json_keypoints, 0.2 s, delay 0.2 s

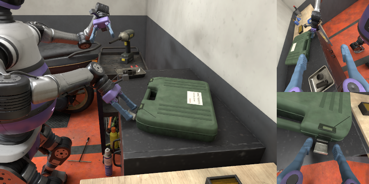R 557 -310 39, 67 -23 -71, -32 -95 0, 60. L 444 95 242, 1 -84 -55, -95 16 -26, 100. Camera 499 -980 485, 12 88 -47, 99 -12 2
{"right": {"points": [476.6, -282.5, 124.3, 569.7, -271.9, 39.3, 543.9, -347.6, 39.2]}, "left": {"points": [443.5, 195.2, 307.5, 387.1, 104.4, 226.5, 501.5, 85.1, 257.4]}}

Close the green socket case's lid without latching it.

{"right": {"points": [445.8, -292.0, 182.6, 534.3, -273.8, 94.1, 514.3, -351.2, 94.2]}, "left": {"points": [443.2, 195.4, 307.8, 386.8, 104.5, 226.7, 501.2, 85.3, 257.6]}}
